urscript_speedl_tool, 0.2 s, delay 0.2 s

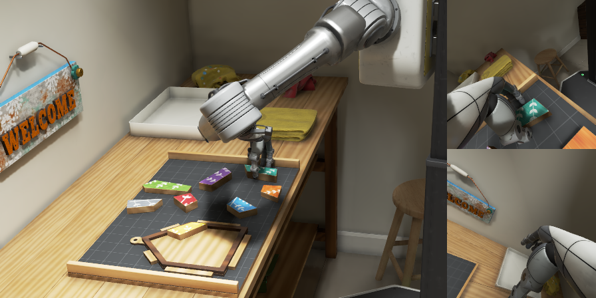R -76 390 2018, 0 100 0, -88 0 47, 104, tips 9 -10 133, 25 112 135, 7 113 135, -11 113 131. L 52 852 1816, 0 100 0, -41 0 -91, 51, tips 13 -17 134, 26 -84 135, 7 -84 136, -11 -43 71. Camera 890, -2 40 92, 100 6 0

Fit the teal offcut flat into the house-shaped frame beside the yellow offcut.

speedl(in_tool([0.000, 0.000, 0.000, 0.00, 0.00, 0.00]), a=5) # right
rq_move(0) # right
set_thumb([0.000, 0.000, 0.000]) # right
set_index([0.000, 0.000, 0.000]) # right
set_middle([0.000, 0.000, 0.000]) # right
set_ring([0.000, 0.000, 0.000]) # right
speedl(in_tool([0.000, 0.000, 0.000, 0.00, 0.00, 0.00]), a=5) # left
rq_move(169) # left
set_thumb([0.003, -0.016, 0.000]) # left
set_index([0.000, 0.016, 0.000]) # left
set_middle([0.000, 0.020, 0.000]) # left
set_ring([0.000, 0.000, 0.000]) # left
